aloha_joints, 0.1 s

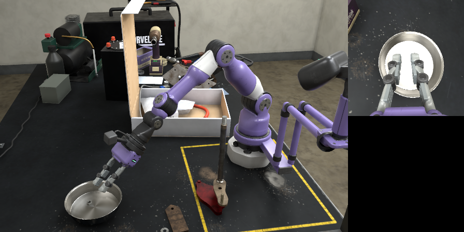R joints -21 35 96 -4 0 160, 474 199 99, 68 33 -65, 59 -78 21, 15. Camera 385 883 658, -12 -87 -48, -99 14 0
[-0.363, 0.615, 1.677, -0.068, -0.007, 2.795, 0.18]

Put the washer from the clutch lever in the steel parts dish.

[-0.366, 0.612, 1.682, -0.067, -0.008, 2.798, 0.18]
